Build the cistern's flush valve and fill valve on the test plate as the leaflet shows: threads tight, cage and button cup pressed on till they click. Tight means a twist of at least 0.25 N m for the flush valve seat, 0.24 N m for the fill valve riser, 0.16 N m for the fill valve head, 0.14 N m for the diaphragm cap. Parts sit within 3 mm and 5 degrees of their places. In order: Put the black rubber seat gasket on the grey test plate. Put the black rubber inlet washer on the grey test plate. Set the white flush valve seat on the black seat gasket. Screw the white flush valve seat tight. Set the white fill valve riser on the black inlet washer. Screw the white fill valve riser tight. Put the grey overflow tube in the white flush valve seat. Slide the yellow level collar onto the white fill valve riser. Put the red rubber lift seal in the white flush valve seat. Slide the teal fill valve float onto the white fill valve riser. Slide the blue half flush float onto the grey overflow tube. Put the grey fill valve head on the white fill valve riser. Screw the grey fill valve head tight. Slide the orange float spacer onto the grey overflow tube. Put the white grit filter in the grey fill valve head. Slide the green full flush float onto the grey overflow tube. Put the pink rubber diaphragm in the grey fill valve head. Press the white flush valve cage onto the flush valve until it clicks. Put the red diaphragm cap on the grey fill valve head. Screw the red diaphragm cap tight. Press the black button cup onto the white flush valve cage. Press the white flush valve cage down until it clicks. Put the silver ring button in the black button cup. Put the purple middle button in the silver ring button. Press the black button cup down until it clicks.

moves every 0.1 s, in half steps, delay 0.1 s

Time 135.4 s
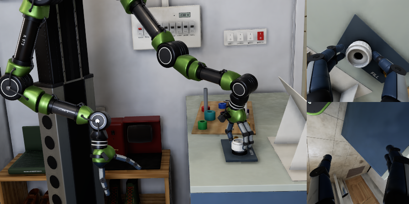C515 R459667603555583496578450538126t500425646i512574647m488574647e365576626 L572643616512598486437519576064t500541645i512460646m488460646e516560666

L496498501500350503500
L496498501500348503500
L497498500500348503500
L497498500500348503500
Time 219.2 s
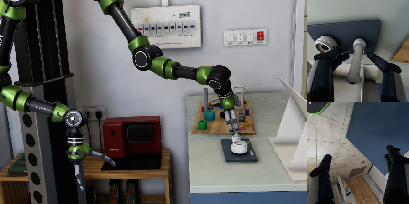C515 R435667615555583496578450538126t500425646i512574647m488574647e341576637 L574639643530594486519508598041t500530645i512472647m488472646e487567686

L494536500510484465500
L494534500508492472500
L496528501
L497520500
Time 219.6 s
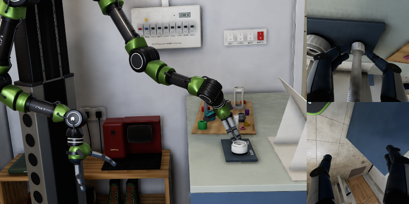C515 R435667615555583496578450538126t500425646i512574647m488574647e341576637 L574645643547588494512500599041t500530645i512471647m488472646e485567684

hold
L499504501
hold
hold
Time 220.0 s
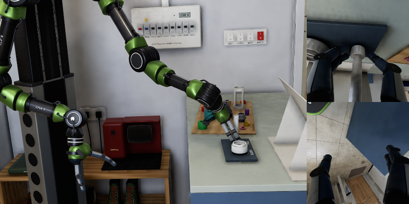C515 R435667614555583496578450538126t500425646i512574647m488574647e341576637 L574646643547588494512500599041t500530645i512471647m488472646e485567683

hold
L499500501500502500500t500496500i500504500m500504500
Lt500495500i500505500m500505500
L500500503i500505500
L500498503t500495500i500505500m500505500
L500498503500502500500t500495500i500505500m500505500
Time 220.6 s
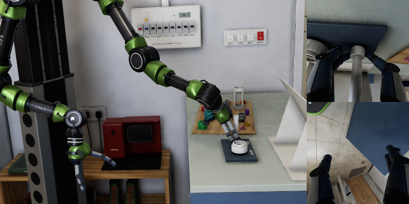C515 R435667614555583496578450538126t500425646i512574647m488574647e341576637 L574646643547588494513500599031t500525645i512476647m488476646e485567684

L499498501500504500500i500505500
L499498501500508500500i500503499m500502499
L499498501500514500500t500490496i500508497m500507497
L500498503499532499500t500483493i500513495m500512495
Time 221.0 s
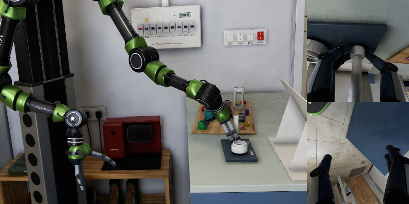C515 R435667614555583496578450538126t500425646i512574647m488574647e341576637 L574646643547588492517500599027t500523646i512478647m488478646e484568685

L500498506499552499500t500481492i500515495m500514495
L500496506499574499500m500514496
L501496507500588497500
L501496507500590497500
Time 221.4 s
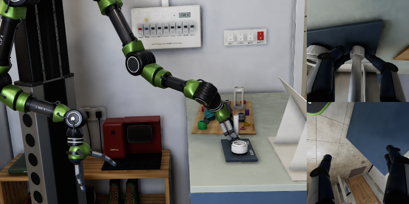C515 R435667615555583496578450538126t500425646i512574647m488574647e341576637 L574646643541588477548501588025t500522644i512479646m488479646e477574693

L503496506500582497500
L501496504500558497500
hold
hold
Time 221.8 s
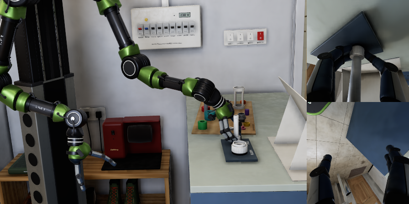C515 R435667615555583496578450538126t500425646i512574647m488574647e341576637 L574646643531588464575501567025t500521644i512478647m488479646e474578700

hold
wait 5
L497494500
Lt500484494i500516494
hold
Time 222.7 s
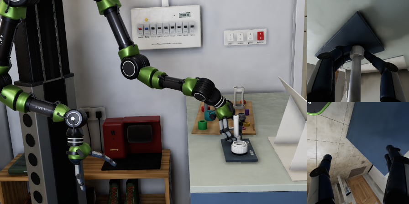C515 R435667615555583496578450538126t500425646i512574647m488574647e341576637 L574646643531588463576500564025t500521644i512478647m488479646e474578700

hold
L499494501501518499500
L499494501501530499500
L499494501500530500500
hold
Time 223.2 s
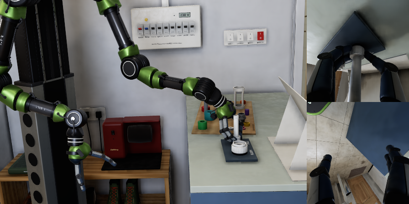C515 R435667615555583496578450538126t500425646i512574647m488574647e341576637 L574646643527588461583500556025t500521644i512478646m488479646e474578701

hold
hold
hold
hold
L497494503501518499500
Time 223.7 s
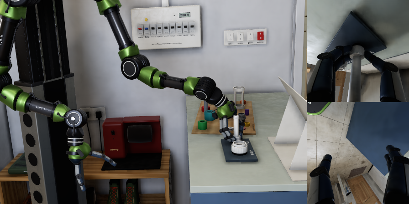C515 R435667615555583496578450538126t500425646i512574647m488574647e341576637 L574646643525588459584501554025t500521644i512478646m488480647e474578702

L499494501500530497500
L499494501500528497500
hold
hold
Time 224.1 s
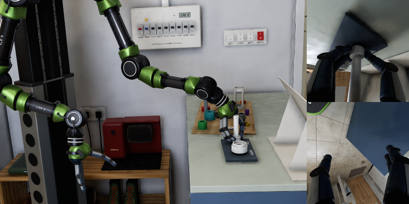C515 R435667615555583496578450538126t500425646i512574647m488574647e341576637 L574646643521588457590500544025t500521644i512478647m488480647e474578703

hold
hold
L496496501500504500500
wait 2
L497496503500518500500t500484495i500517494m500514494
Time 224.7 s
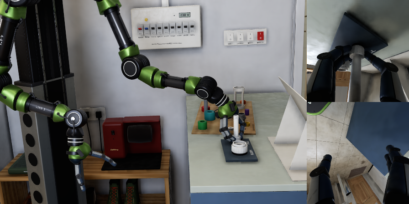C515 R435667615555583496578450538126t500425646i512574647m488574647e341576637 L575646643520588457590500543025t500521644i512478647m488480647e474578703

L497496503500530500500
L497496503500530500500
hold
L497496506
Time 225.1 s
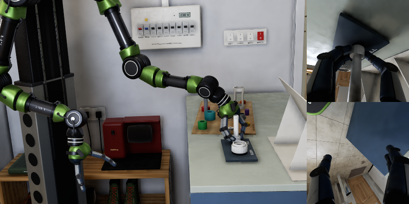C515 R435667614555583496578450538126t500425646i512574647m488574647e341576637 L575646643515588455595500532025t500521644i512477647m488481646e475578703

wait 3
Lt500488496i500514495m500509496
Lt500496499i500505499m500503499
Lt500501500i500499500m500499500
Lt500502500i500498500m500498500
